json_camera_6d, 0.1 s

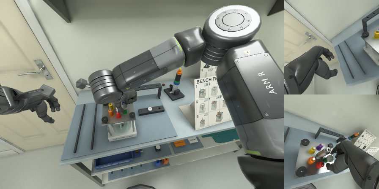R -80 53 501, -1 73 68, 30 -65 70, 22, tips 14 21 124, 15 72 125, 7 44 73, -10 41 63, -22 40 58. L -337 75 426, -1 73 68, 30 66 -69, 40, tips 15 -19 124, 24 -74 126, 6 -74 125, -10 -40 66, -21 -39 59. Base. Head -13 41. Camera 1404, 1 -73 -68
{"right": {"position": [-0.080, 0.053, 0.501], "rotation": [-0.953, -0.212, 0.216, 0.303, -0.650, 0.697], "gripper": 0.022, "thumb": [0.014, 0.021, 0.124], "index": [0.015, 0.072, 0.125], "middle": [0.007, 0.044, 0.073], "ring": [-0.010, 0.041, 0.063], "little": [-0.022, 0.040, 0.058]}, "left": {"position": [-0.337, 0.075, 0.426], "rotation": [0.955, -0.194, 0.225, 0.296, 0.657, -0.693], "gripper": 0.040, "thumb": [0.015, -0.019, 0.124], "index": [0.024, -0.074, 0.126], "middle": [0.006, -0.074, 0.125], "ring": [-0.010, -0.040, 0.066], "little": [-0.021, -0.039, 0.059]}, "base": [0.000, 0.000, 0.000], "head": [-0.220, 0.721]}

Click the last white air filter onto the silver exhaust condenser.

{"right": {"position": [-0.080, 0.051, 0.500], "rotation": [-0.953, -0.213, 0.216, 0.303, -0.650, 0.697], "gripper": 0.022, "thumb": [0.015, 0.021, 0.124], "index": [0.015, 0.073, 0.125], "middle": [0.007, 0.044, 0.074], "ring": [-0.010, 0.041, 0.065], "little": [-0.021, 0.040, 0.059]}, "left": {"position": [-0.337, 0.075, 0.426], "rotation": [0.955, -0.194, 0.225, 0.297, 0.657, -0.693], "gripper": 0.040, "thumb": [0.015, -0.019, 0.124], "index": [0.024, -0.074, 0.126], "middle": [0.006, -0.074, 0.125], "ring": [-0.010, -0.040, 0.066], "little": [-0.021, -0.039, 0.059]}, "base": [0.000, 0.000, 0.000], "head": [-0.217, 0.721]}
